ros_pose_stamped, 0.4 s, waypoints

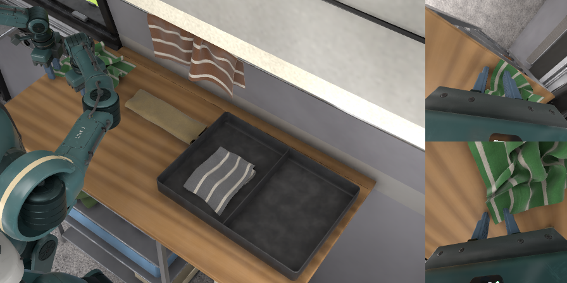R 500 142 15, 5 -1 -100, 98 -19 5, 32. L 503 314 16, 5 2 -100, 92 38 5, 32. Base. Camera -254 -878 1290, 50 38 -78, 60 -80 0
right_pose: {position: {x: 0.4996, y: 0.1415, z: 0.0151}, orientation: {x: 0.771, y: 0.636, z: 0.017, w: 0.019}}
right_gripper: {position: 0.0317}
left_pose: {position: {x: 0.5031, y: 0.3137, z: 0.0163}, orientation: {x: 0.554, y: 0.832, z: 0.022, w: 0.013}}
left_gripper: {position: 0.0321}
base: {forward: 0.0000, left: 0.0000, turn_left: 0.000}

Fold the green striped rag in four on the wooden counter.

right_pose: {position: {x: 0.4994, y: 0.1419, z: 0.0104}, orientation: {x: 0.771, y: 0.637, z: 0.017, w: 0.019}}
left_pose: {position: {x: 0.5029, y: 0.3137, z: 0.0099}, orientation: {x: 0.554, y: 0.832, z: 0.022, w: 0.013}}
base: {forward: 0.0000, left: -0.0001, turn_left: 0.000}
